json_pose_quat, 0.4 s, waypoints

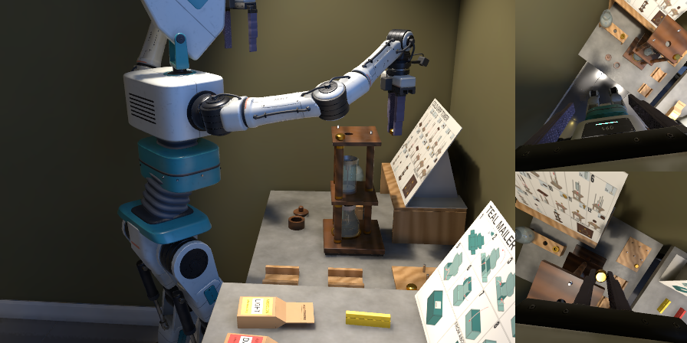R 512 -476 1123, 0 0 -100, -42 -91 0, 27. L 302 4 1351, 0 0 -100, 0 -100 0, 128. Base. Camera -721 -1444 1555, 56 75 -34, 79 -61 -3
{"right": {"position": [0.512, -0.476, 1.123], "rotation": [0.000, -0.977, 0.215, 0.000], "gripper": 0.027}, "left": {"position": [0.302, 0.004, 1.351], "rotation": [0.000, 1.000, 0.001, 0.001], "gripper": 0.128}, "base": [0.000, 0.000, 0.000]}

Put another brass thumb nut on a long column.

{"right": {"position": [0.510, -0.402, 1.144], "rotation": [-0.001, -0.993, 0.120, -0.004], "gripper": 0.019}, "left": {"position": [0.303, 0.004, 1.350]}}
